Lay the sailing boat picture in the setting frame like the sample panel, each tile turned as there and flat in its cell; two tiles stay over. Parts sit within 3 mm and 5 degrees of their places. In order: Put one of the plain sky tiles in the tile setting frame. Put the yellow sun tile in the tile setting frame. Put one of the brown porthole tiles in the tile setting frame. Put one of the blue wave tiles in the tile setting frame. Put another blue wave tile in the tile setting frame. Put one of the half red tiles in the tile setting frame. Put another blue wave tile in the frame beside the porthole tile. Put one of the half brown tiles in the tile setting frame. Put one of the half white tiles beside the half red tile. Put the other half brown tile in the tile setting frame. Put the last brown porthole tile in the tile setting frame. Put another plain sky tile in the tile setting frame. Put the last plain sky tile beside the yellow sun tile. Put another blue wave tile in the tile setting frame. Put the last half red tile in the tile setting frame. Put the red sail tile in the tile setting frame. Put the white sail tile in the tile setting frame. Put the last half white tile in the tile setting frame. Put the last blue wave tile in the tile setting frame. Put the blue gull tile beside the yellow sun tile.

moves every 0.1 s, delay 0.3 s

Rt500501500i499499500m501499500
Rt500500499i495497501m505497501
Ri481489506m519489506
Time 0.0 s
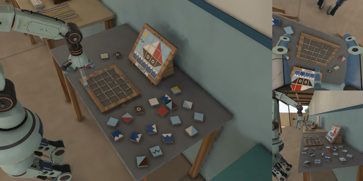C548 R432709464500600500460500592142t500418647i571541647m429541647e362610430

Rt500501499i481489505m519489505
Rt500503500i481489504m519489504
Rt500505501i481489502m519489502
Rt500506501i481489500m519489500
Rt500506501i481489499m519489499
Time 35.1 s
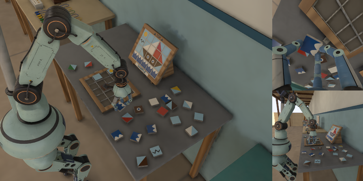C548 R481752456501600498569500573037t500447647i512507647m488507647e426625448

R478503515501509501500
R490503508501504501500
R497502503
hold
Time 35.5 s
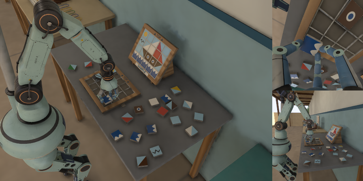C548 R465753467500600498583501555037t500447647i512507647m488507647e417620452

hold
R501504499
R502508497500499501500
R502511498
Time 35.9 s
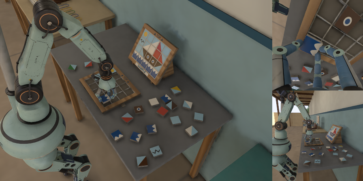C548 R463754468500600499584501554037t500447647i512507647m488507647e416620453

R502513499
R501511500
R500507500
R500503500
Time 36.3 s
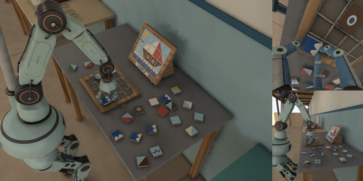C548 R464758467499600499584502554037t500447647i512507647m488507647e419622453

hold
hold
Rt500488500i502501500m498501500
Rt500481498i504502500m496502500
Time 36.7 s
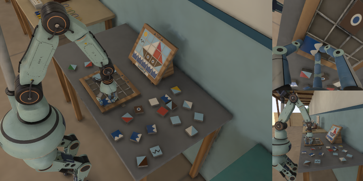C548 R464760467499600499584502554037t500447647i512507647m488507647e422624454

Rt500477496i505503500m495503500
Rt500491499i502501500m497502500
Rt500504501m500501500
Rt500510502m501499500
Rm501499500
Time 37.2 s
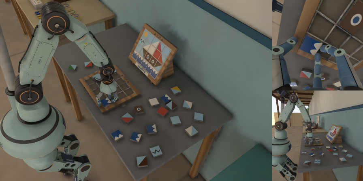C548 R464760467499600499584502554053t500430646i514509646m485509647e422624454

hold
hold
R501488501t500501500
R502478501
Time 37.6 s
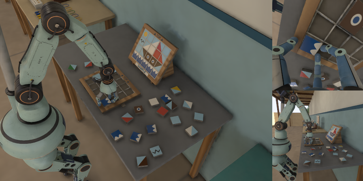C548 R464760467499600499584502554051t500435647i515509646m485509647e422624454

R501482497
R502491490
R507495478
R512497467
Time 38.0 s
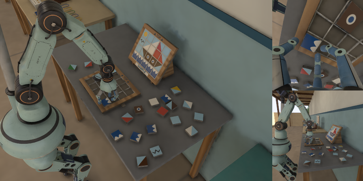C548 R464755467499600499584502554050t500436647i515509646m485509647e419621453

R515498458
R517499452
R517500451
R518501450
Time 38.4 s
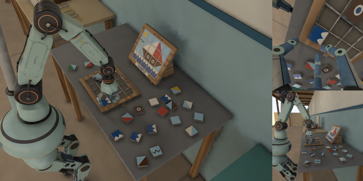C548 R467752458499600499584501555049t500436647i515509646m485509647e418620449

R518502450
R518504451499500499500
R516507455
R513510463
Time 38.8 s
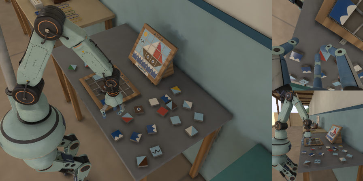C548 R475752437499600500584501555049t500436647i515509646m485509647e422622441

R508510476
R504509489
R501506496
hold
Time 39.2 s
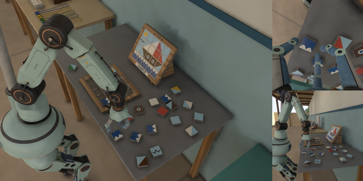C548 R482755417499600500584501555049t500436647i515509646m485509647e429626433

R500500500500500500500
hold
hold
R501504500
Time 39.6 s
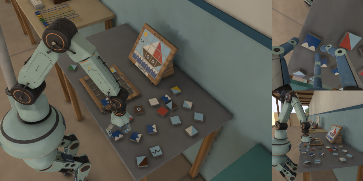C548 R483758414500600499584501555049t500436647i515509646m485509647e432627431

R501508500
R501511500501499499500
R501512500
R500510500500500500500
R500507500
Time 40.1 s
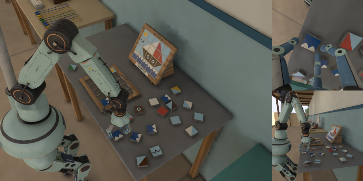C548 R483759414499600499584501555049t500436647i515509646m485509647e433628431

R500503500
hold
hold
Rt500511500i497498500m503498500
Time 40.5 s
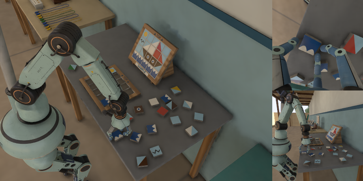C548 R484764414500600500583500555049t500436647i515509646m485509647e436631430

hold
hold
Rt500504500
Rt500505500i498499500m502499500
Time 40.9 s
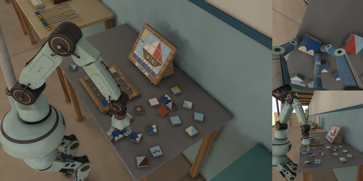C548 R484764414500600500583500555044t500442647i514508647m486508647e436631430

Rt500507500i498498500m503498499
Rt500508500i497497500
Rt500508500i497496499m504496498
R500501500t500508499i497496498m504495497
Rt500508499i497495497m504494497
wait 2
R500490500
R500481501
R498479504500499500500
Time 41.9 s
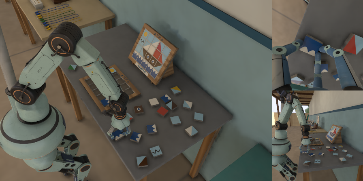C548 R484764414500600500583500555037t500448646i511507647m489507647e436631430

R495481509500496500500
R489484521500490500500
R481488534500485501500
R476492543500481501500
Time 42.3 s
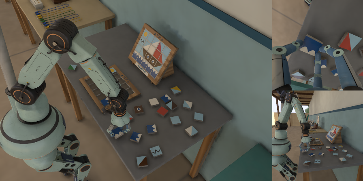C548 R483758415500600500583500556037t500448646i512507647m489507647e432627432

R473496548500478500500
R472499550501477500500
R472499550501477501500
R472500550501477501500
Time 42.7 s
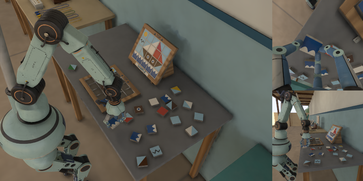C548 R476752429500600499569500572037t500448646i512507647m489507647e423622438

R472500551501477501500
R472500551501477501500
R472500551501477501500
R471500551501477501500
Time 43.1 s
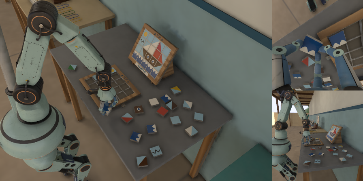C548 R463752451500600499540501592037t500448646i512507647m489507647e414618446

R471500552501477500500
R472500551501477501500
R472500552501477501500
R472501552501477501500
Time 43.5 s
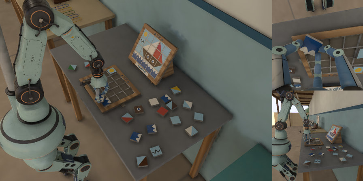C548 R450752473500600499506501600037t500448646i512507647m489507647e408617452

R471502551501477501500
R475503545501480501500
R479503538501483501500
R487504525501489501500
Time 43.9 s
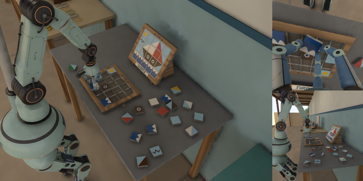C548 R438752496500600499471501596037t500448646i512507647m489507647e405618460

R494504513501495501500
R497502505501498500500
hold
hold
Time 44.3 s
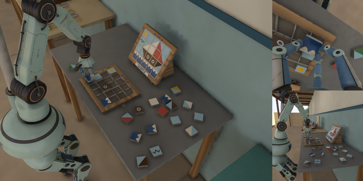C548 R429753512500600499448501585037t500448646i512507647m489507647e404620468

hold
R499504501
R498508501
R498511501
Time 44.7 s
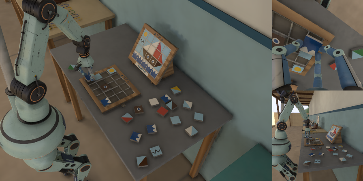C548 R428754513500600499446500584037t500448646i512507647m489507647e404621469

R499512500
R499510500
R500506500
R500503500
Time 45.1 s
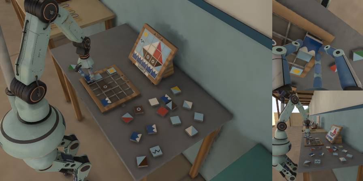C548 R427757513500600499446500584037t500448646i512507647m489507647e406622471

hold
hold
hold
Rt500484499i503502500m494503500
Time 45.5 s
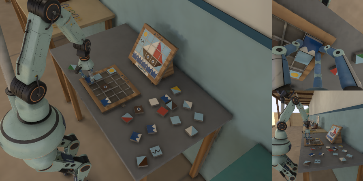C548 R427760513500600499446500584037t500448646i512507647m489507647e407623474

Rt500479498i504502500m492505500
Rt500476495i505503500m492505499
Rt500494499i502501500m497502500
Rt500506502m502499500
Rt500511503i499499500m503498501
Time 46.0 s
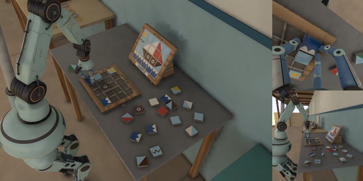C548 R427760513500600499446500584049t500435646i513508647m485509646e407623474

hold
Rm502498500
hold
Rt500501500
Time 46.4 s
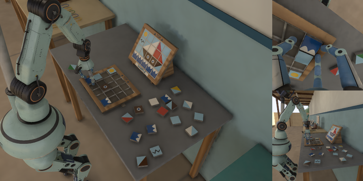C548 R427760513500600499446500584054t500433646i515509647m483510646e407623474

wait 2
R499488501
R499478503
R499481504501501500500
R500491507500502500500
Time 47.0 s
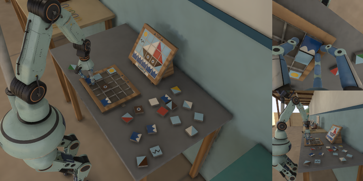C548 R427760513500600499446500584049t500436646i515509647m485509646e407623474

R498496520500505500500
R495497534500508500500
R493499544500509500500
R493500548500510500500
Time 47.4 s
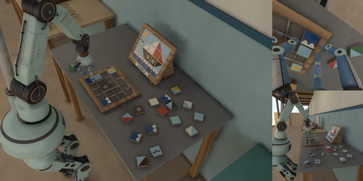C548 R427753516500600500448500586049t500436646i515509647m485509646e404620469

R493502549501511500500
R493504549501511500500
R493507545501510500500
R494510538501509500500
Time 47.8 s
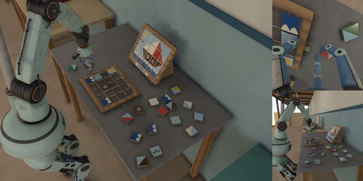C548 R424752536500600499462501592049t500436646i515509647m485509646e404625479

R496511523501505500500
R499510511501502500500
R500505504501501500500
R500502501
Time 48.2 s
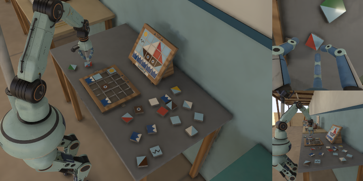C548 R421756554500600499476501597049t500436646i515509647m485509646e404634492

hold
hold
R499503499
R499507499
R499511500500501501500
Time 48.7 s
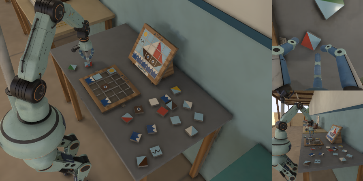C548 R420758556500600500477500597049t500436646i515509647m485509646e404636494

R499512500
R500510500500500500500
R500507500
R500504500
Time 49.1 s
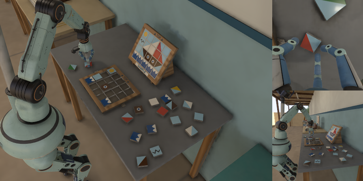C548 R420760556500600500478500597049t500436646i515509647m485509646e404638496

hold
hold
hold
Rt500511500i497498500m503498500
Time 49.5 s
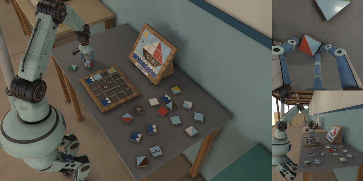C548 R420764556500600500478500597049t500436646i515509647m485509646e405639497

hold
hold
Rt500504500
Rt500505501m502499500
Rt500507501i498498500m502498500
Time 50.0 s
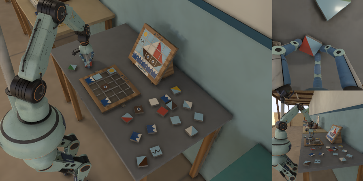C548 R420764556500600500478500597040t500445646i513507647m487507647e405639497

Rt500508501i497498499m503498499
Rt500508500i497497498m503497498
Rt500508500i496496498m503496498
Rt500508499i497495497m503494497
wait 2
R500490500
R500481500
R502479498500503500500
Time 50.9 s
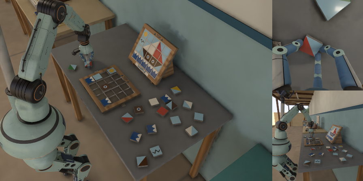C548 R420764556500600500478500597037t500448647i512508647m488508647e405639497

R506481494500508500500
R515484486500517500500
R523488479500527500500
R530493472500535500500
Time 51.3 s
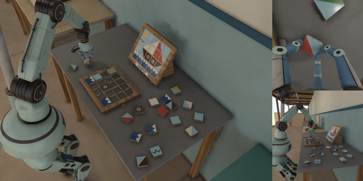C548 R420758555500600500479500598037t500448647i512508646m488507647e404636494

R534496469500540500500
R534499468499541500500
R534500468499541500500
R534500468500541500500
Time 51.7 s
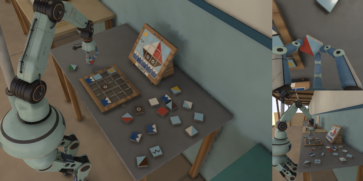C548 R430752547500600501517499598037t500448647i512508646m489507647e407631487

R535500467500541500500
R535500468499541499500
R534500468499541499500
R534499468499541500500
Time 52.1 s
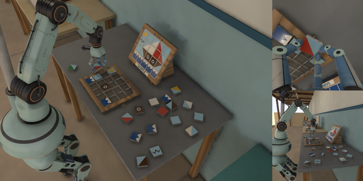C548 R445752532500600500573500569037t500448647i512508646m488507647e412629479

R534499468500540500500
R534500468500541499500
R534500468499542500500
R534501468499541500500
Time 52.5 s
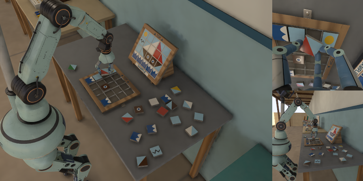C548 R460752518500600500599500512037t500448647i512508646m489507647e418629473

R534502468499540499500
R531502472500536499500
R525503477500530500500
R516504485499519500500
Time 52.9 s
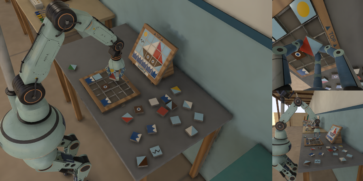C548 R476752504499600500587501451037t500448647i512508646m489507647e425630468

R508503492499510499500
R503501497500504499500
hold
hold
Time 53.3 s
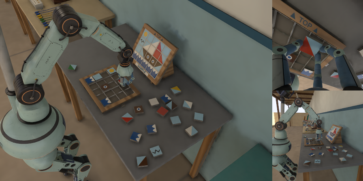C548 R487754494499600500557500418037t500448647i512508646m489507647e431633464

R499504500
R498508499500499501500
R498511498
R499512499
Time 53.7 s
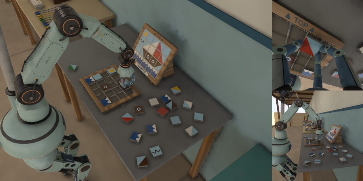C548 R487754493500600500554500416037t500448647i512508646m489507647e431633464

R500510500
R500507500
hold
hold
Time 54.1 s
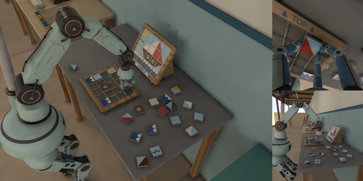C548 R487758492499600500554500416037t500448647i512508646m489507647e433635465

hold
Rt500484499i506503500m494503500
Rt500479497i508505499m492505499
Rt500476496
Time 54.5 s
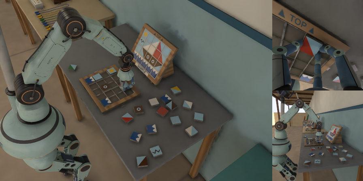C548 R487760492499600500555500416037t500448647i512507646m489507646e434636465

Rt500494499i503502500m497502500
Rt500506502i498499501m501499501
Rt500511502i497497501m503497501
hold
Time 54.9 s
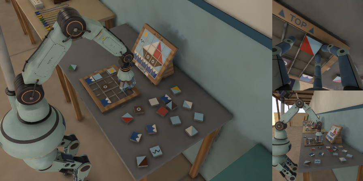C548 R487760492499600500555500416062t500426644i518512645m482511646e434635465

Ri498498500
hold
Rm501500500
hold
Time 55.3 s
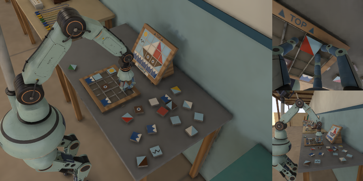C548 R487760492499600500555500416051t500436646i515509646m484509647e434635465

hold
R501489499
R502478497
R502481496
R503490492500502501500
R509495480500504501500
R516497466500506500500
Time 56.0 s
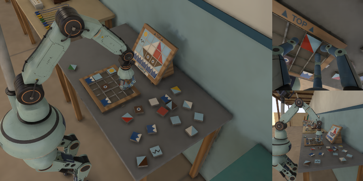C548 R487756492499600500555500416050t500436646i515509646m485509647e432633464

R521498456500507500500
R523499450500508500500
R523500449500509499500
R523500448499509499500
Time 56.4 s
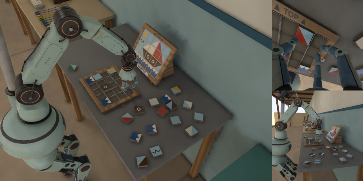C548 R491752483498600500550501413050t500436646i515509646m485509647e432632459

R524500448499509500500
R524500447499509500500
R524501448499509499500
R524501449499508499500
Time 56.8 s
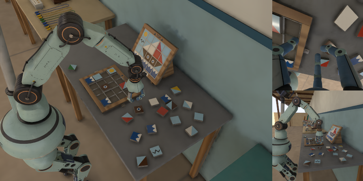C548 R501752461499600501538501408050t500436646i515509646m485509647e437633450

R524502448499508500500
R523504449499509500500
R521507454500508499500
R518509461500506499500
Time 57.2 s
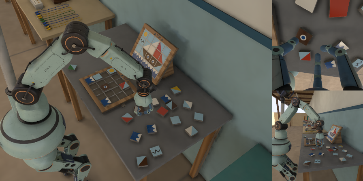C548 R512752437499600501525501403050t500436646i515509646m485509647e444638440

R511510475499504499500
R506509488
R502505497499501500500
hold
